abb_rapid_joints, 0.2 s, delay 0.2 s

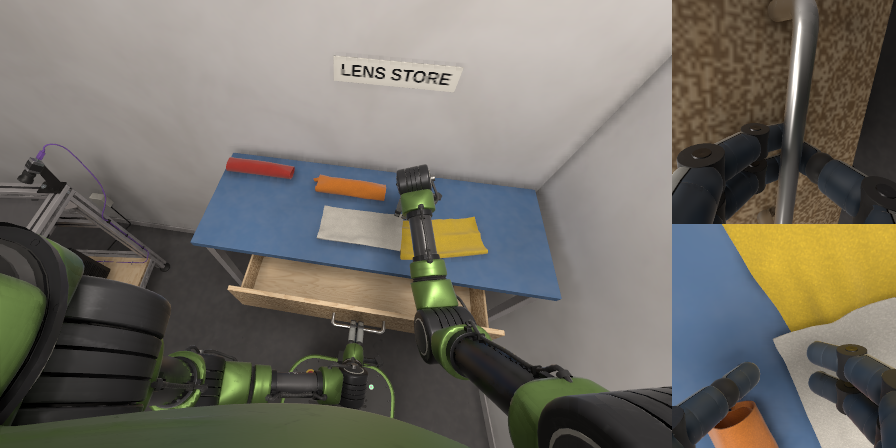R joints -14 19 87 -21 -68 -149, 646 -119 915, 5 0 -100, -96 26 -5, 32, tips 0 -25 146, 12 24 147, -12 24 147. L joints -80 -15 85 -27 -68 90, 296 -21 739, 90 0 -43, -43 0 -90, 0, tips 0 8 143, 12 0 144, -12 0 143. Torso joints 680. Base. Camera 101 11 1670, 51 9 -86, 17 -99 0
T_ROB_R: MoveAbsJ [-14.0,19.0,86.7,-20.5,-67.5,-149.1], vmax, fine, tool0;
T_ROB_R: g_MoveTo 31.9;
T_ROB_R: Set_thumb [0.0,-25.1,145.6];
T_ROB_R: Set_index [11.5,23.8,146.6];
T_ROB_R: Set_middle [-11.5,23.9,147.0];
T_ROB_L: MoveAbsJ [-80.1,-15.4,85.4,-26.6,-67.9,89.7], vmax, fine, tool0;
T_ROB_L: g_MoveTo 0.0;
T_ROB_L: Set_thumb [0.0,8.1,143.0];
T_ROB_L: Set_index [11.5,0.3,143.7];
T_ROB_L: Set_middle [-11.5,0.5,143.5];
Set_torso [679.8];
Set_base [0.0,0.0,0.0];

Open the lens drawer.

T_ROB_R: MoveAbsJ [-14.1,18.9,86.7,-20.5,-67.5,-149.1], vmax, fine, tool0;
T_ROB_R: g_MoveTo 31.7;
T_ROB_R: Set_thumb [0.0,-25.2,145.5];
T_ROB_R: Set_index [11.5,24.0,146.5];
T_ROB_R: Set_middle [-11.5,24.0,146.9];
T_ROB_L: MoveAbsJ [-84.0,-16.1,87.3,-23.8,-70.7,91.9], vmax, fine, tool0;
T_ROB_L: Set_thumb [0.0,-1.7,138.6];
T_ROB_L: Set_index [11.5,5.4,141.3];
T_ROB_L: Set_middle [-11.5,5.3,140.9];
Set_base [0.1,0.1,0.0];
